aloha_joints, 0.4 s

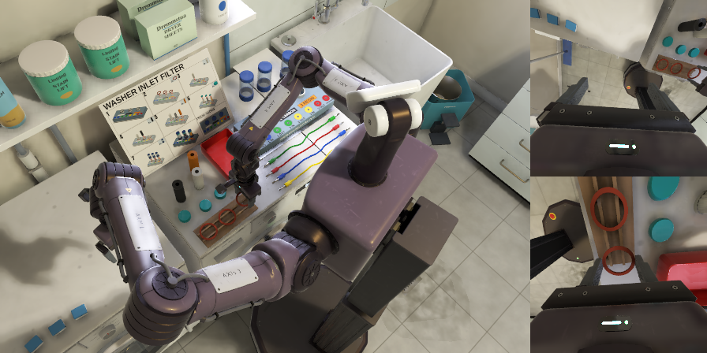R joints 86 11 -118 97 -62 -8 96, 389 -13 50, 0 0 -100, 98 -20 0, 59. L joints -22 128 21 109 -71 30 129, 438 369 325, 0 0 -100, 0 -100 0, 110. Torso joints 851. Base. Camera -34 510 1320, 28 -43 -86, -79 -61 5
[-0.391, 2.229, 0.370, 1.909, -1.248, 0.525, 2.250, 1.00, 1.497, 0.199, -2.055, 1.685, -1.077, -0.132, 1.677, 0.54, 0.851, 0.000, 0.000, 0.000]

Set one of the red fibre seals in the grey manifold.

[-0.390, 2.229, 0.369, 1.908, -1.248, 0.525, 2.248, 1.00, 1.619, 0.474, -2.099, 1.836, -1.067, -0.089, 1.535, 0.51, 0.851, 0.000, 0.000, 0.000]
